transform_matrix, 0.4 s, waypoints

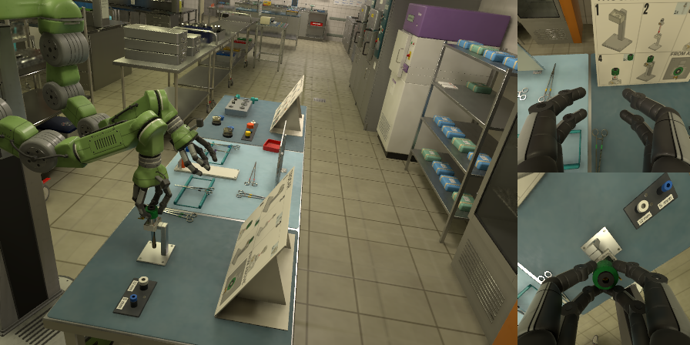R 590 25 161, 0 0 -100, -32 -95 0, 21, tips 19 -16 146, 18 20 146, -18 3 145, -18 -5 146. L 627 251 230, 67 17 -73, 25 -97 0, 52, tips 18 34 146, 18 -34 147, -18 -33 147, -18 34 147. Base. Camera 1236 -706 792, -36 82 -45, 89 45 10
right matrix: 0.948 -0.319 0.003 0.590 -0.319 -0.948 -0.003 0.025 0.004 0.002 -1.000 0.161; gripper: 0.021; thumb: 0.019 -0.016 0.146; index: 0.018 0.020 0.146; middle: -0.018 0.003 0.145; ring: -0.018 -0.005 0.146
left matrix: 0.704 0.246 0.667 0.627 0.175 -0.969 0.173 0.251 0.689 -0.005 -0.725 0.230; gripper: 0.052; thumb: 0.018 0.034 0.146; index: 0.018 -0.034 0.147; middle: -0.018 -0.033 0.147; ring: -0.018 0.034 0.147
base: 0.000 0.000 0.000

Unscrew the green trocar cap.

right matrix: 0.946 -0.324 0.002 0.589 -0.324 -0.946 -0.004 0.025 0.004 0.003 -1.000 0.162; gripper: 0.023; thumb: 0.019 -0.018 0.146; index: 0.018 0.022 0.147; middle: -0.018 0.005 0.145; ring: -0.018 -0.006 0.146
left matrix: 0.703 0.246 0.667 0.627 0.176 -0.969 0.173 0.251 0.689 -0.004 -0.725 0.230; thumb: 0.018 0.033 0.146; middle: -0.018 -0.034 0.147
